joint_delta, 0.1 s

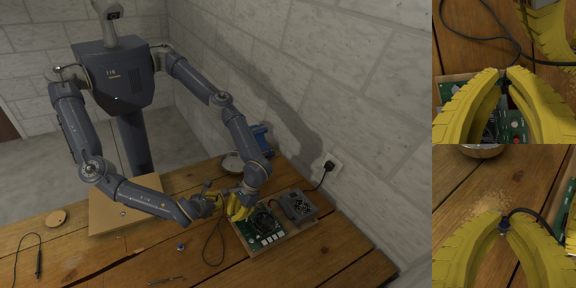R joints 65 8 -69 47 -90 82 -105, 697 85 44, -19 78 -60, 97 24 1, 8. L joints 81 7 -94 28 -95 87 -112, 805 88 56, 0 -35 -94, -97 21 -8, 8. Camera 1117 -295 871, -57 48 -67, 62 79 4

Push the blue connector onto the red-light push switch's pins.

R496498498496499498498499 L500499500497500501498492
